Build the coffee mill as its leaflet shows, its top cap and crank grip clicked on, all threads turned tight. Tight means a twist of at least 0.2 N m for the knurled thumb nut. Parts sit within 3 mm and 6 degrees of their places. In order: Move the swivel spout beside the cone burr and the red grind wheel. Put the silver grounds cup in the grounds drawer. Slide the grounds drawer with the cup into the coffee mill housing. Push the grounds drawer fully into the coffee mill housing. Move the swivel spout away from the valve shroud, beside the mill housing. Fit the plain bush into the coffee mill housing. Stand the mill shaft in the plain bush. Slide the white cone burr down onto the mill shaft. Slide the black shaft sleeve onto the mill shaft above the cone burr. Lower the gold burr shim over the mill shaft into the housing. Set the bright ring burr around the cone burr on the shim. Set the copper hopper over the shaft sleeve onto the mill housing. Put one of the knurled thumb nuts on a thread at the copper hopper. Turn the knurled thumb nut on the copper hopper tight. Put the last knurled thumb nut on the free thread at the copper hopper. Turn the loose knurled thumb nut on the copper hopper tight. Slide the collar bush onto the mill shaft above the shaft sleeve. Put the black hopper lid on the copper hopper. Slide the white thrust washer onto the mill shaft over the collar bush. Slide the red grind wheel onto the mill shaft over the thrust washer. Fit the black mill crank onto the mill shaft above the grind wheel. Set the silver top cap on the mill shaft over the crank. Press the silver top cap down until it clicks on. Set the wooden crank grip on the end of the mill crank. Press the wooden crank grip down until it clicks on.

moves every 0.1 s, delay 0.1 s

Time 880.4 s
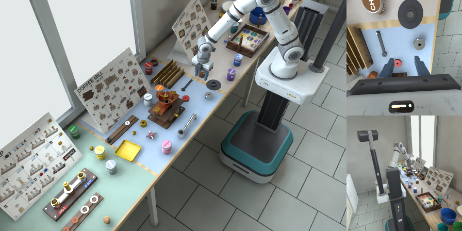C552 R544819574499600500582500442052e605691579

R541521532
R537523530
R526523521
R514519511
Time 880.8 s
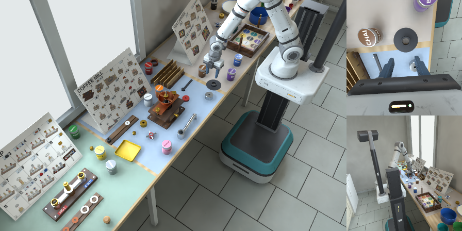C552 R561828587499600500581500442052e607689586

R504511503
R501504501
hold
hold
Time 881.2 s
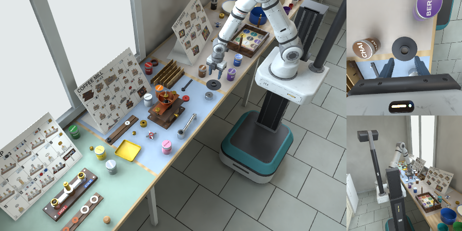C552 R565833590500600500581500442052e604691588

R500506500
R500514500
R501525500
R501531500
